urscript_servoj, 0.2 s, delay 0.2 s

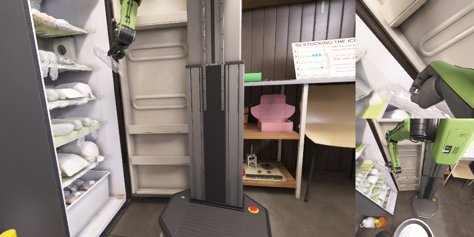R joints -64 49 111 -113 -123, -54 -557 1053, 0 -94 -34, -100 0 1, 0, tips 13 46 122, 22 60 125, 3 58 124, -13 60 120. Torso joints 913. Base. Camera 818 150 882, -92 -35 -19, -35 94 -5
servoj([-1.1094, 0.8509, 1.9448, -1.9698, -2.1467])
rq_move(255)
set_thumb([0.013, 0.046, 0.122])
set_index([0.022, 0.060, 0.125])
set_middle([0.003, 0.058, 0.124])
set_ring([-0.013, 0.060, 0.120])
set_torso([0.913])
set_base([0.000, 0.000, 0.0000])

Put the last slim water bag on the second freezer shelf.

servoj([-1.1365, 0.8855, 1.9132, -1.9969, -2.2457])
set_thumb([0.018, 0.061, 0.115])
set_index([0.020, 0.049, 0.121])
set_middle([0.004, 0.054, 0.123])
set_base([0.000, 0.000, 0.0001])
